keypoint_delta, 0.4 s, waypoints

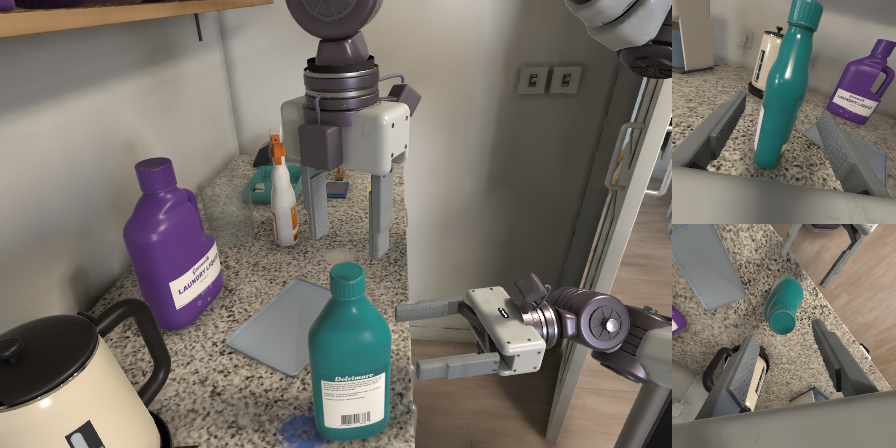R 3 224 369, 1 100 0, 82 -1 -57, 63. L 79 376 378, -99 0 -13, -13 0 99, 85. Camera 1426, -2 49 87, 100 4 0

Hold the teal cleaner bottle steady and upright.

R499514500485500462514500537 L425500491500500500500500500
